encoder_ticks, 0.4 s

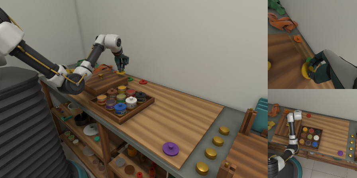R joints 30 15 97 21 -87 -8, 568 -296 120, 1 0 -100, 98 19 1, 9, tips 15 35 124, 23 61 125, 6 58 125, -10 42 56, -22 41 51. Torso joints 352. Base. Camera -217 -825 456, 78 43 -45, 47 -88 -3
2385,2221,3150,2292,1055,1962,9,15,35,124,23,61,125,6,58,125,-10,42,56,-22,41,51,352,0,0,2048

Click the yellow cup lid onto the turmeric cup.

2187,2472,3335,2500,1124,2093,0,17,48,120,22,53,122,6,52,122,-10,42,56,-21,41,52,352,0,0,2048
